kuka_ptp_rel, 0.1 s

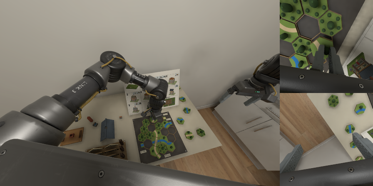R joints -42 133 32 111 -62 22 143, 470 -424 279, 0 0 -100, 0 100 0, 110. L joints 88 -8 -114 92 -66 -2 129, 427 -32 61, 0 0 -100, 87 50 0, 12. Torso joints 782. Base. Head 9 50. Camera 126 12 674, 63 10 -77, 16 -99 0

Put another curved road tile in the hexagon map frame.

L: PTP_REL {A1 -0.05, A2 -0.02, A3 -0.03, A4 -0.11, A5 0.03, A6 -0.01, A7 -0.09}
L: GRIP(0.0)
